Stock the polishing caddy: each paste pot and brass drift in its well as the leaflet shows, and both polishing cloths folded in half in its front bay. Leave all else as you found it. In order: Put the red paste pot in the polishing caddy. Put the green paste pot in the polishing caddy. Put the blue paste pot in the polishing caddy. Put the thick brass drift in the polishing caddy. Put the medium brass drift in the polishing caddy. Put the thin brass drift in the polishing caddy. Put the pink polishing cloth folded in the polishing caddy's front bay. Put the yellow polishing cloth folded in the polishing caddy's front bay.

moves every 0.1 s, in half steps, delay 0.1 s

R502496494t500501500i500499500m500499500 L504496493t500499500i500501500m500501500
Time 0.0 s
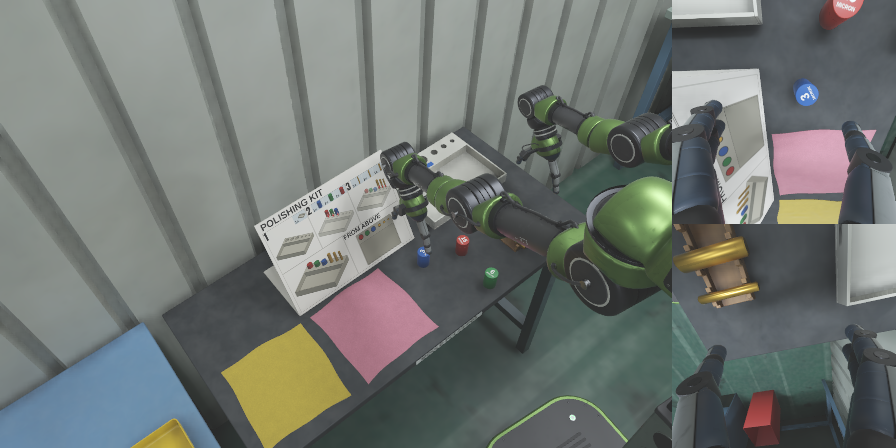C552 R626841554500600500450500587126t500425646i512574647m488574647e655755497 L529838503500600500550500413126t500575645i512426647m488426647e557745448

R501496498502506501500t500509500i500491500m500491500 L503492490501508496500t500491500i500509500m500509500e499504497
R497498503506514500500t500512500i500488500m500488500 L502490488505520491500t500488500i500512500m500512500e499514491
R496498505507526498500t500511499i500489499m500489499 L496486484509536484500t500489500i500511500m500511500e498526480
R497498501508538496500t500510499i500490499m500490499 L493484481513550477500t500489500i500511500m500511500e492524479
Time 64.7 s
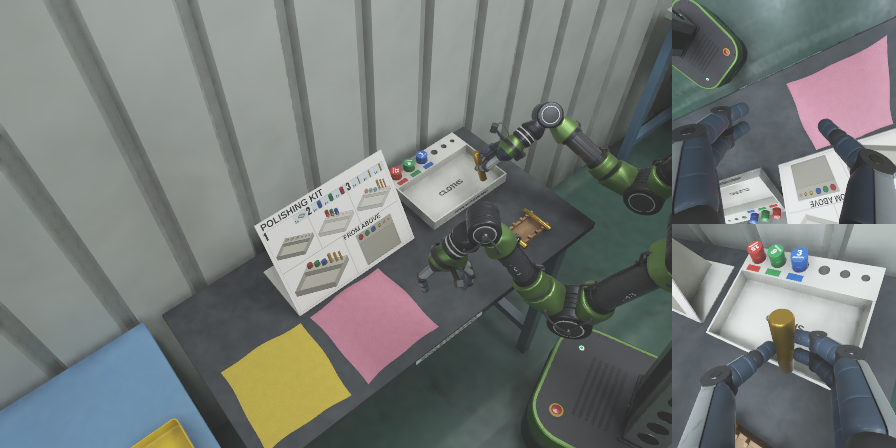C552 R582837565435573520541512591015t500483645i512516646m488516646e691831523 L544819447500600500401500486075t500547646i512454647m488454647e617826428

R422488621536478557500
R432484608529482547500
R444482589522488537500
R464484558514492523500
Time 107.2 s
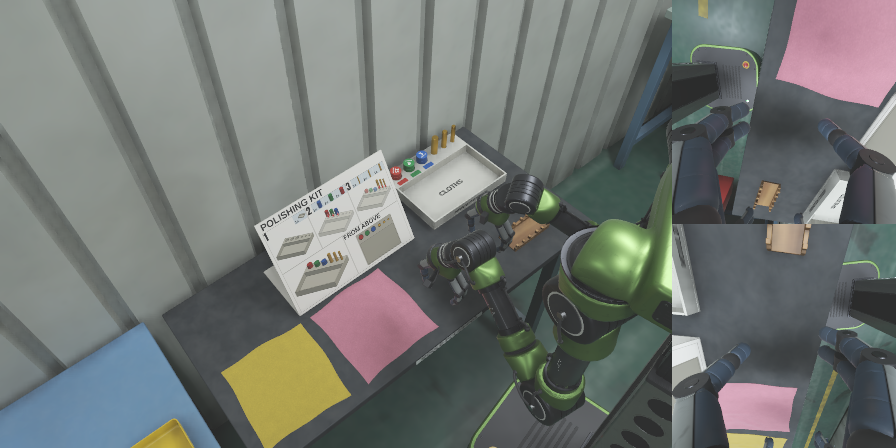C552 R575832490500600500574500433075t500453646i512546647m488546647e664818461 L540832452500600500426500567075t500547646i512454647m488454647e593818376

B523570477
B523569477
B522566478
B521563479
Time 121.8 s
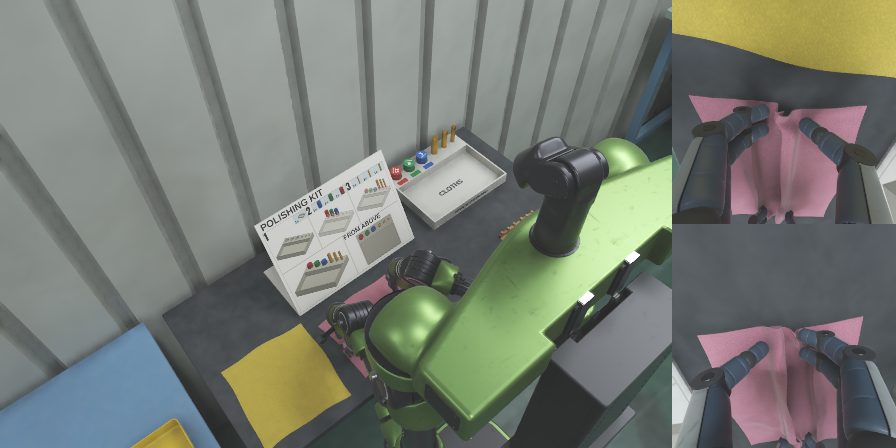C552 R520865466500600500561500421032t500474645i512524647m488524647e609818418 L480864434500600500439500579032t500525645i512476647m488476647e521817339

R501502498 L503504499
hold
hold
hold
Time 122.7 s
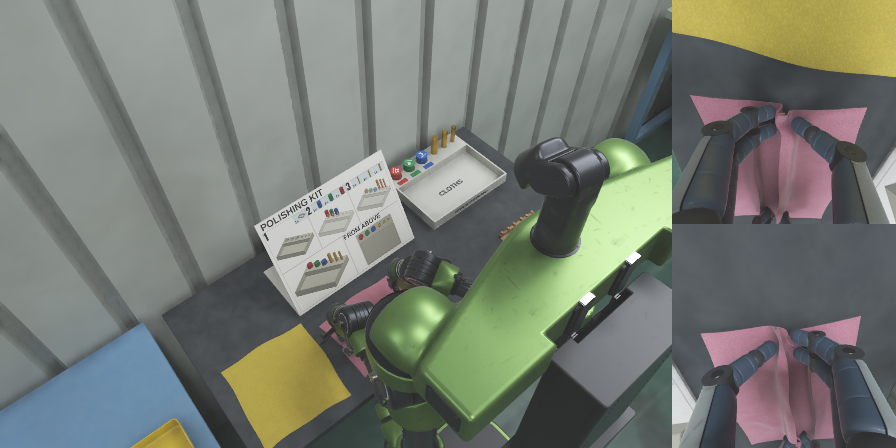C552 R520865466500600500562500421013t500484645i512514647m488515647e609818418 L480865434500600500439500579013t500516645i512484647m488486647e521817339

Rt500515494i500489496m500488495 Lt500486494i500512495m500511496
Rt500515494i500488496m500487496 Lt500485494i500513495m500512496
R501502498 Lt500490496
Rt500507497i500493498 L501500498i500506498m500509497
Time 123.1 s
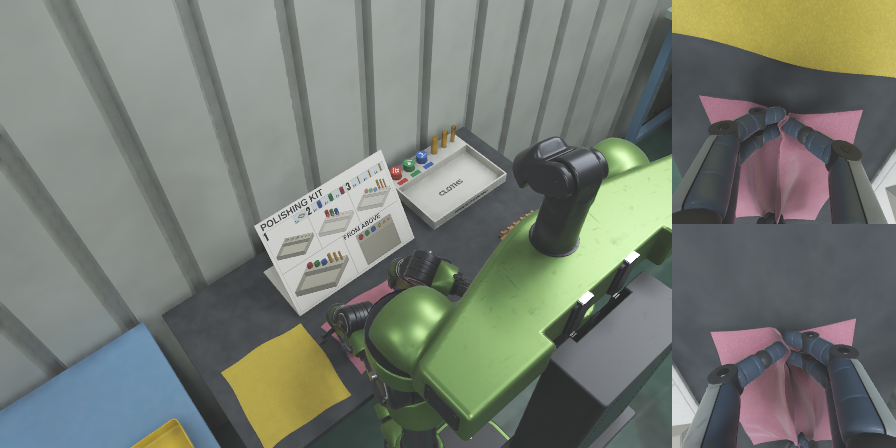C552 R520865466500600500562500421000t500494641i512507644m488507644e609818418 L480865434500600500439500579000t500507642i512493644m488490645e521817339

R501504498
Rt500506498i500494498
Ri500495498 Lt500492497i500506498m500510496
Rm500495498 L501502498
Rt500505499i500496499m500495499
Rt500504499m500496499
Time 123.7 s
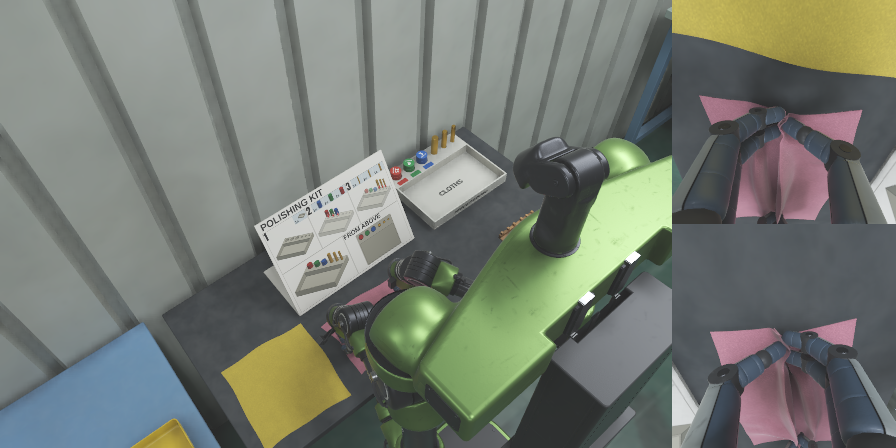C552 R520865466500600500562500421000t500494642i512507644m488506644e609818418 L480866434500600500439500579000t500507642i512492644m488491645e521817339

Ri500496499 Lt500494497i500506498m500506497
Rt500502499i500497499m500497499 Lt500495498i500505499m500506498
Rt500501500i500498500m500498500 Lm500505498
R503502499t500500501i500499500m500499500 Lt500496499i500504499
Rt500499501i500500501 Lm500504499
Rt500499501m500500501 L500502500t500497499i500503499
Rt500498501i500501501m500501501 Lt500498500m500503499
Lt500499500i500502500m500502499
Li500501500
Rt500498501 Lt500500501m500501500
Rt500500501 L501502498
R501502498t500504498i500497499m500497499 L501500498t500495498i500505498m500505498
R501500498t500510495i500493497m500493497 L501498498t500490495i500508497m500509496
Rt500512494i500491496m500491496 Li500509497
hold
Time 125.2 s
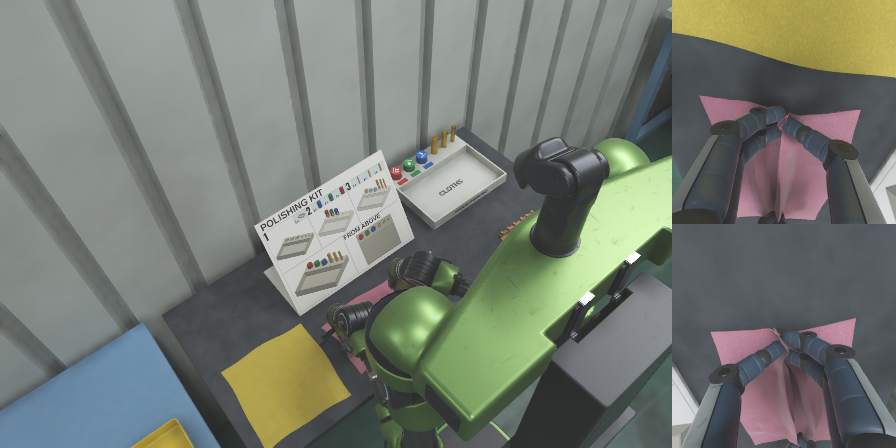C552 R520865466500600500561500421000t500492644i512506645m488506645e609818418 L480865434500600500439500579000t500507643i512493645m488493645e521817339

hold
R503486499 L501484498
R503468499 L501468498
R503448499 L501448498
R501430498 L501432498
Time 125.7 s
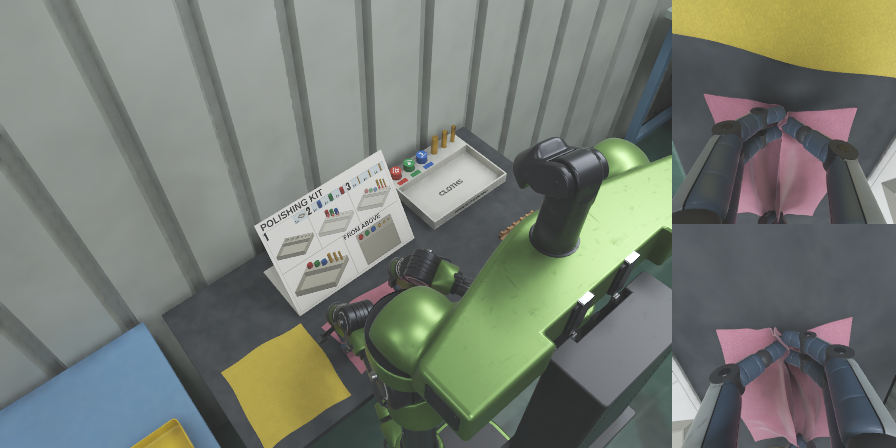C552 R520864466500600500562500421000t500493643i512506645m488505645e609818418 L480864434500600500439500579000t500507643i512493645m488493645e521817339

R501412498 L501412498
R500398500 L501398498
R500388500 L503386499
R502384501500500500500 L502382501
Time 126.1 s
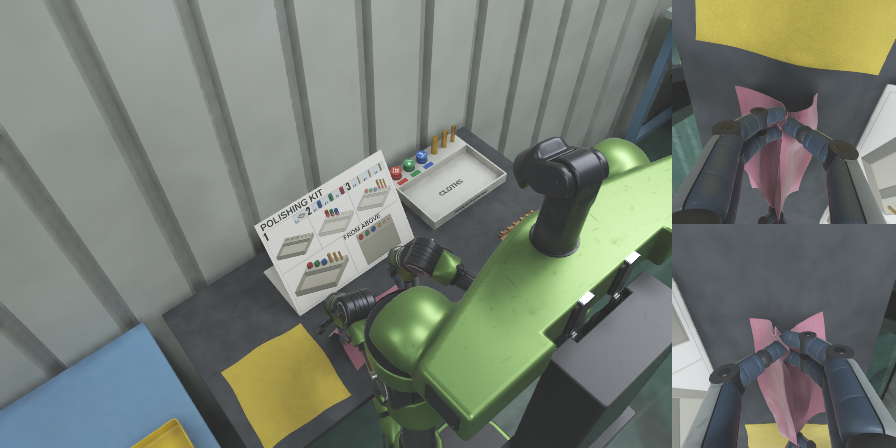C552 R520850466500600500561500421000t500493643i512506645m488505645e607818419 L480850434500600501439499579000t500507643i512493645m488493645e520818341

R500382504 L498382504
R496384513 L493384514
R482398538 L482396538
R469414565500498500500 L469412565498498499500
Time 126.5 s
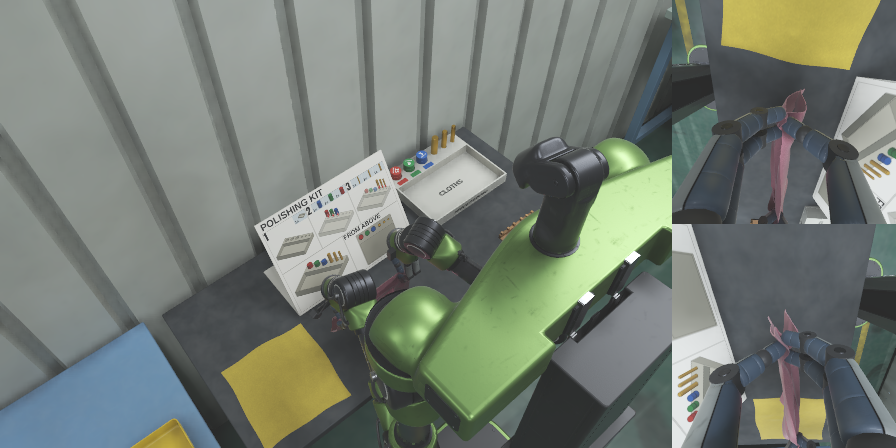C552 R519832467500600500562501421000t500493643i512506645m488505645e600818422 L479832435500600501439499579000t500507643i512493645m488493645e517818349

R456436590 L456434592
R449452604 L449454606
R455468598 L452468599
R463476582 L461476581500498500500
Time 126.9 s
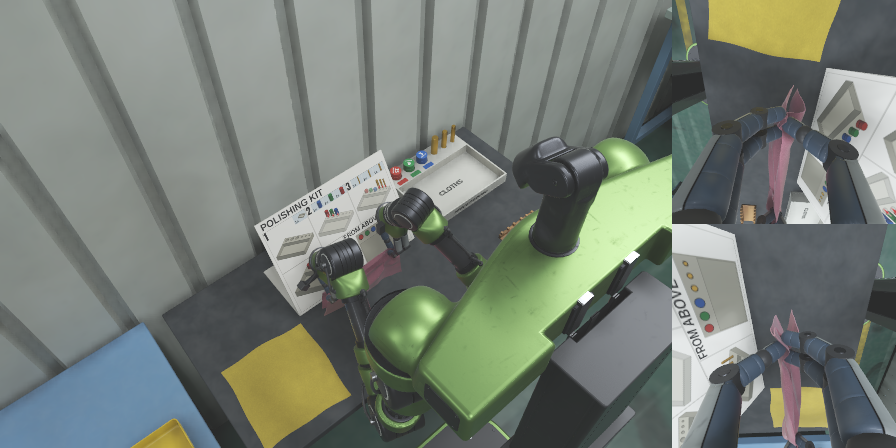C552 R513822481500600500562500422000t500493643i512506645m488505645e586817430 L473822449500600500438501578000t500507643i512493645m488493645e510817367

R477484551 L476484550
L488490525
hold
hold
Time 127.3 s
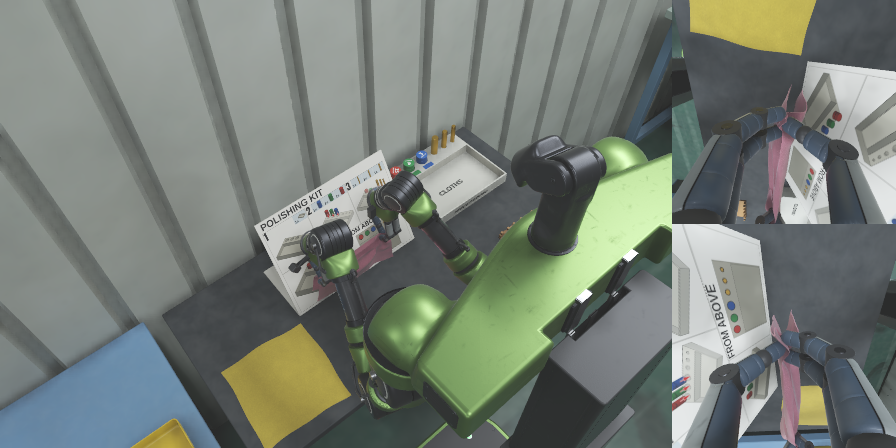C552 R509820489500600500562500422000t500493643i512506645m488505645e579814436 L469820457501600499437501578000t500507643i512493645m488493645e505814378

R500498500
hold
hold
hold
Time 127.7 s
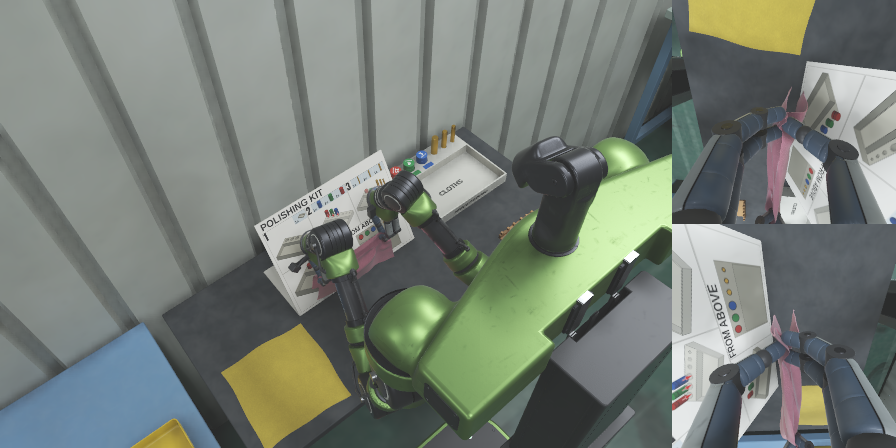C552 R509820489500600500562500422000t500493643i512506645m488505645e578814437 L468820457500600500437501578000t500507643i512493645m488493645e505814379

R501500498
hold
hold
hold
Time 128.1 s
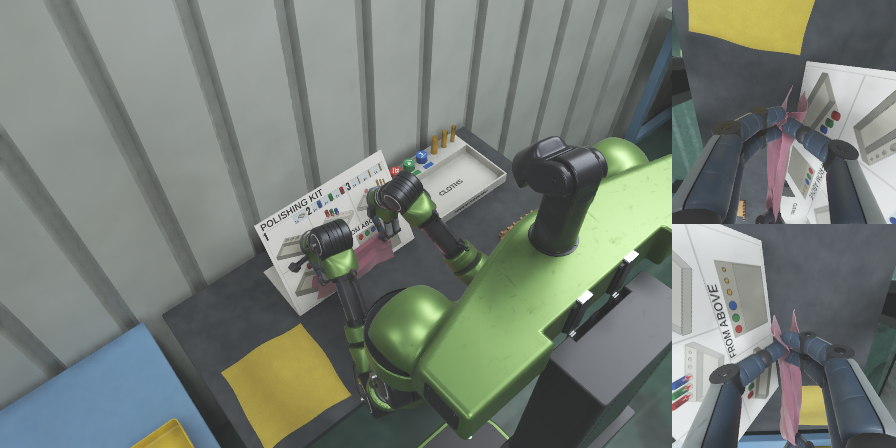C552 R508820490500600500562500422000t500493643i512506645m488505645e578814437 L468820457500600500437501578000t500507643i512493645m488493645e505814379

R503500499
hold
hold
hold
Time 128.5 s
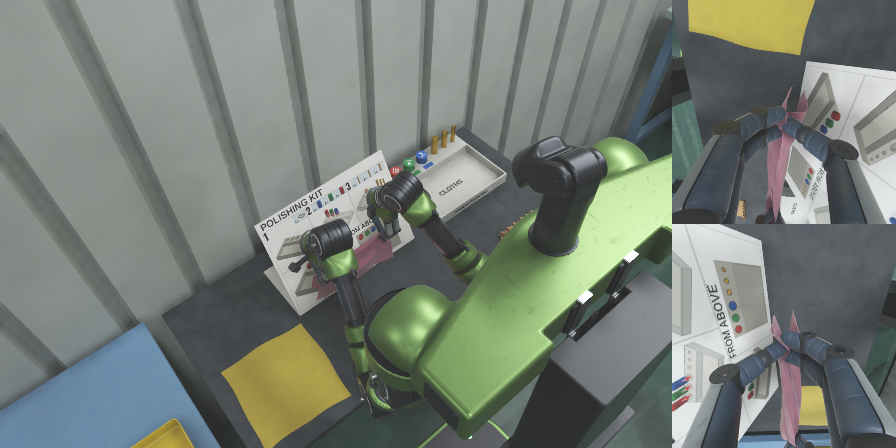C552 R508820490500600500562500422000t500493643i512506645m488505645e578814437 L468820457500600500437501578000t500507643i512493645m488493645e505814379

hold
hold
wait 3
B500497500
B499491500
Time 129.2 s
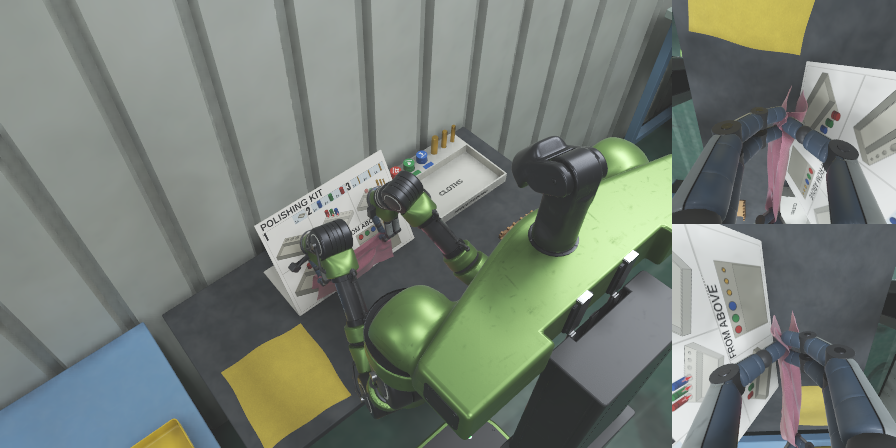C552 R509820490500600500562500422000t500493643i512506645m488505645e579814437 L468820457500600500437501578000t500507643i512493645m488493645e505814379

B498482499
B496473499
R509498504499498502500 B495464499
B494456498
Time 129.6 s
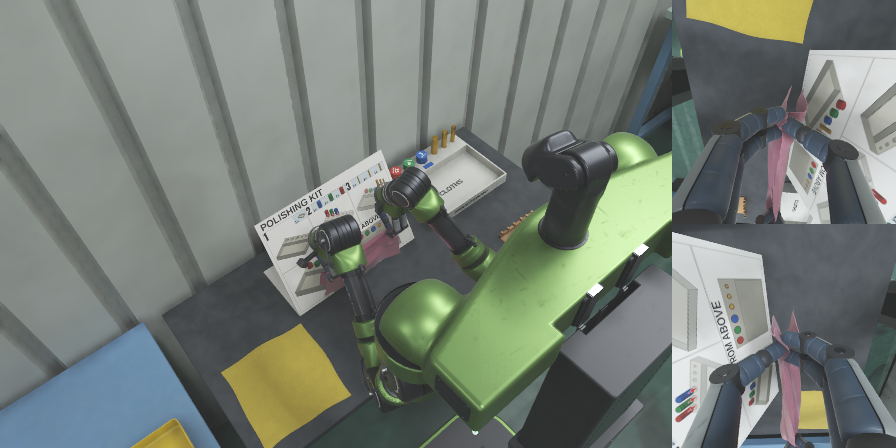C552 R515820494500600500562500422000t500493643i512506645m488505645e584814440 L475820462501600500437501578000t500507643i512493645m488493645e511814382

B494449498
R503500499 B493444498
B492439498
B491435497
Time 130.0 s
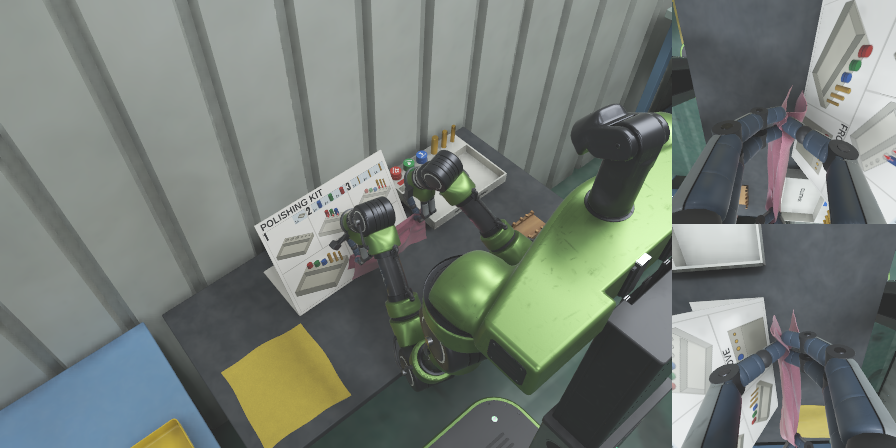C552 R535820506499600500562500422000t500493643i512506645m488505645e602814451 L495820474500600500438501578000t500507643i512493645m488493645e529814393

B491432497
B491430497
B491429497
B491430497
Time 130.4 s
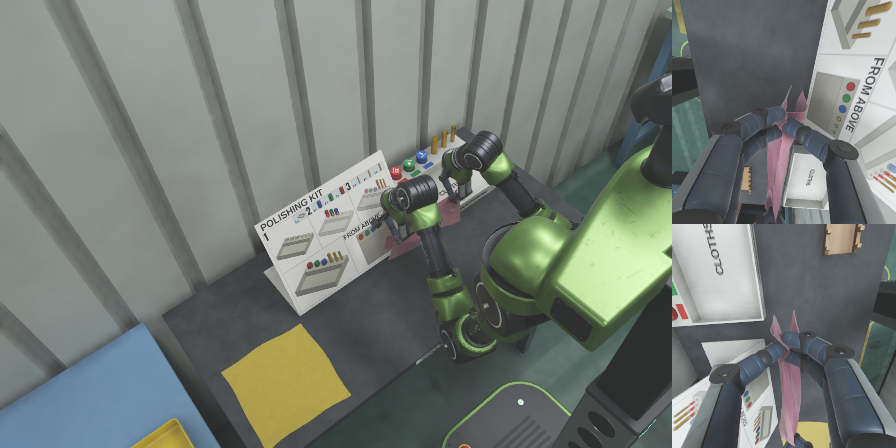C552 R561820521499600500562501421000t500493643i512506645m488505645e627814465 L520820489500600500438500579000t500507643i512493645m488493645e553814408

B491432497
B491434497
B492438498
B493443498
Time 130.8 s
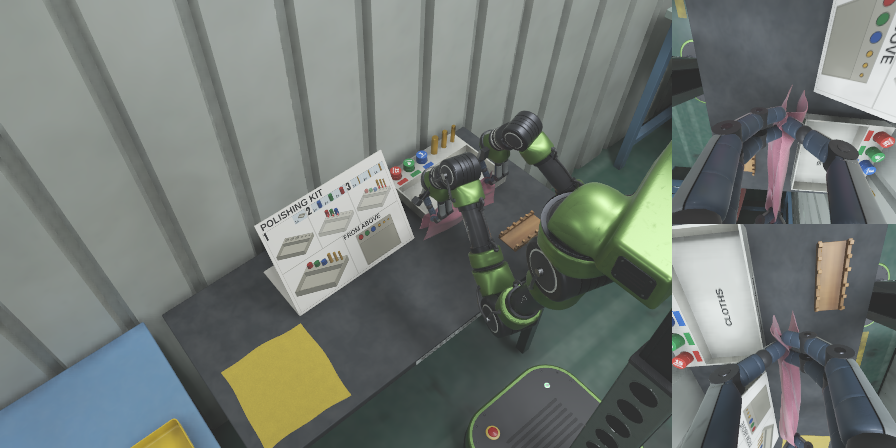C552 R587820536499600500561500421000t500493643i512506645m488505645e653814479 L546820505500600500439501579000t500507643i512493645m488493645e578814423

R499498497 B494449498
B494456498
B495464499
B496472499
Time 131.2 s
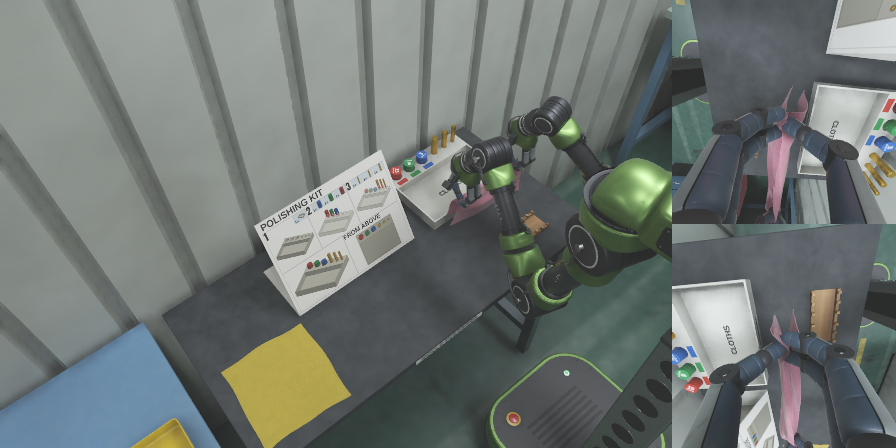C552 R606820547499600500561500420000t500493643i512506645m488505645e672814490 L565820516500600499440501580000t500507643i512493645m488493645e597814434

B498481499
B499490499
hold
hold
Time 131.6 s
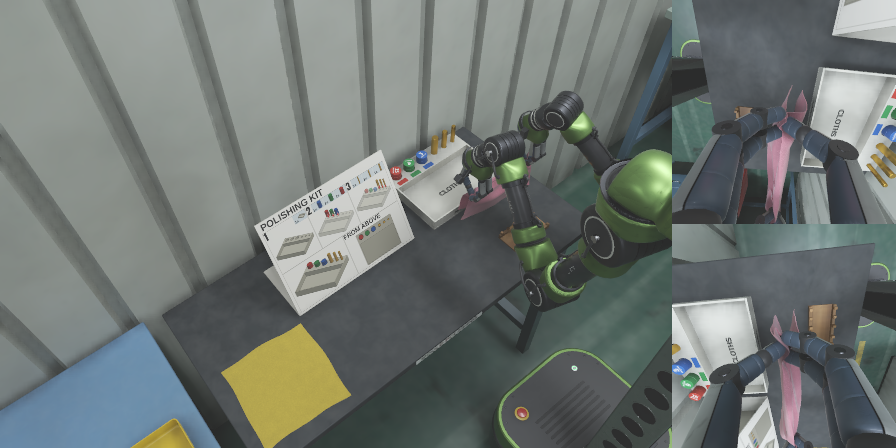C552 R612820550499600500560500420000t500493643i512506645m488505645e680814495 L571820519500600499440500580000t500507643i512493645m488493645e605814439

hold
hold
hold
hold
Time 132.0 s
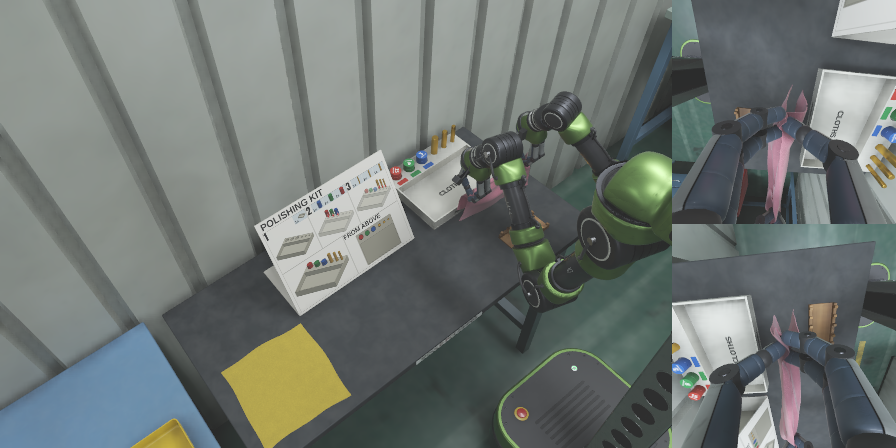C552 R611820550499600500560500420000t500493643i512506645m488505645e680814495 L570820519501600500440501580000t500507643i512493645m488493645e605814439

hold
hold
hold
hold
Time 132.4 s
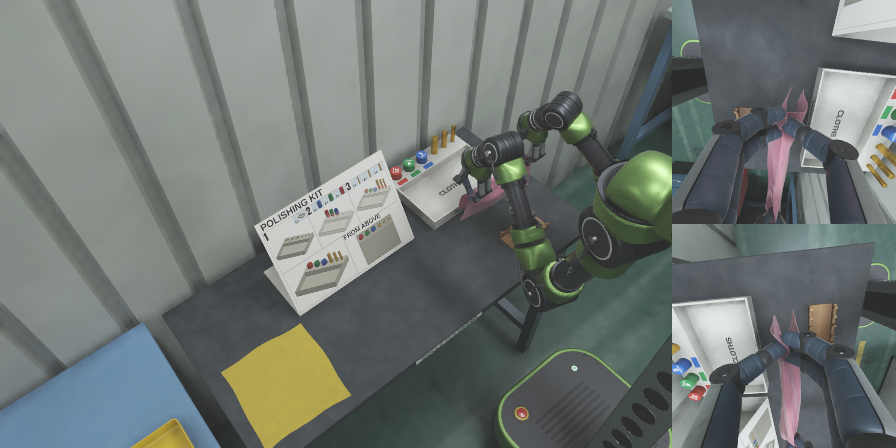C552 R612820550499600500560500420000t500493643i512506645m488505645e680814495 L570820519500600500440501580000t500507643i512493645m488493645e605814439

R486498516 L484498517
R469498536 L469500536
R447504560 L451512557
R436516570 L444528563
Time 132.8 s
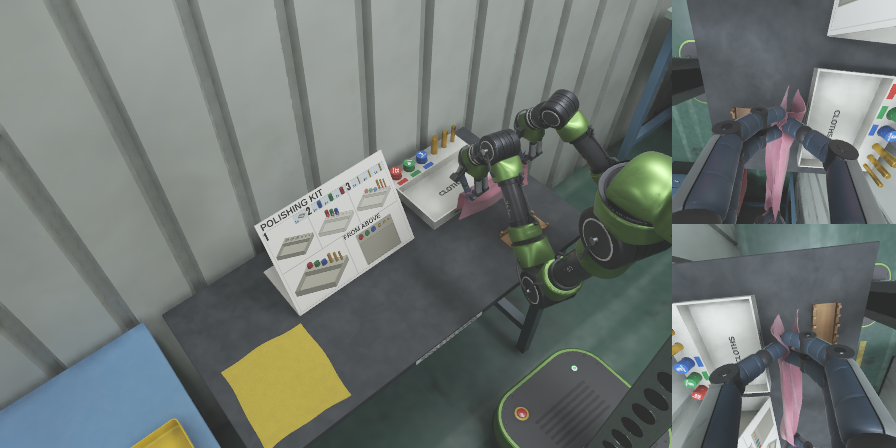C552 R609820553499600500560500420000t500493643i512506645m488505645e678813496 L568820522500600500440500580000t500507643i512493645m488493645e604813441

R446548557501500498500 L452554553502498501500
R466578537 L463574538
R476586529 L470578533
R475576532 L470568537
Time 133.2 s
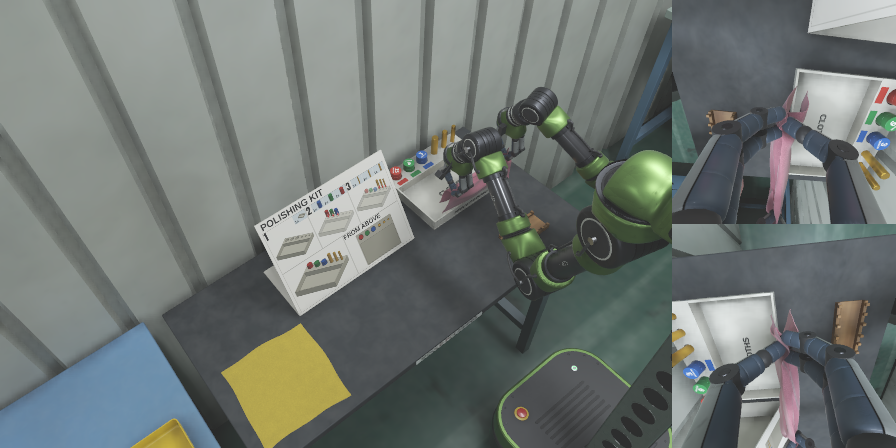C552 R600828562501600500560499420000t500493643i512506645m488505645e672810501 L560828531501600499439501579000t500507643i512493645m488493645e601811446

R465554548 L464554547
R456540559 L458544556
R453538562 L453540560
R454542558 L454542558
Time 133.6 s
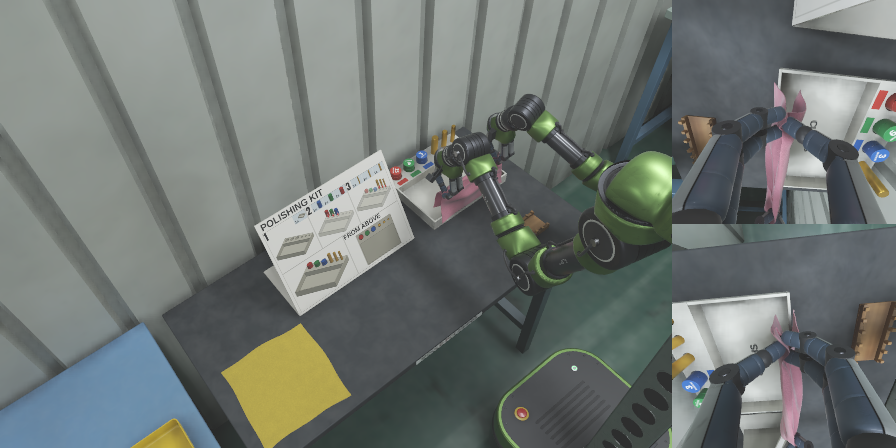C552 R595837569501600500560499420000t500493643i512506645m488505645e670809504 L554837538500600500439500579000t500507643i512493645m488493645e599810448

R459548554 L459548554
R463554549 L464552547
R468562543 L468560543
R471568540 L470566539
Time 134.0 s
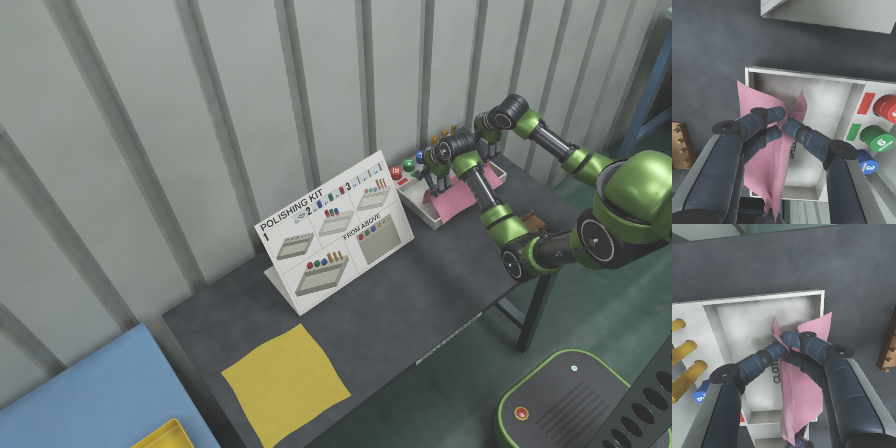C552 R588844578501600500560499420000t500493643i512506645m488505645e665805509 L548845547500600500439501579000t500507643i512493645m488493645e595806455

R473572536 L470570537
R473572536 L471570535
R473564536 L473564536
R473556536 L473554536
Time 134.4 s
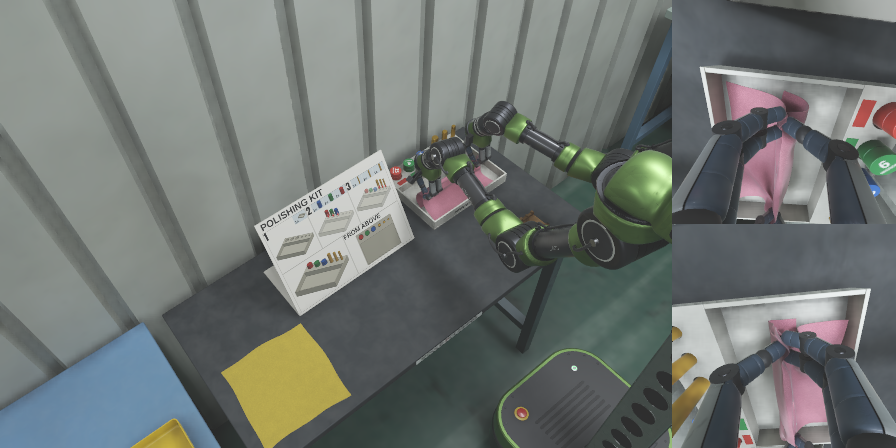C552 R584856584501600500560499420000t500493643i512506645m488505645e661801513 L543856553500600500439501579000t500507643i512493645m488493645e592802460

R474540534 L474540534
R477526531 L475528531
R484512521 L484514521
hold
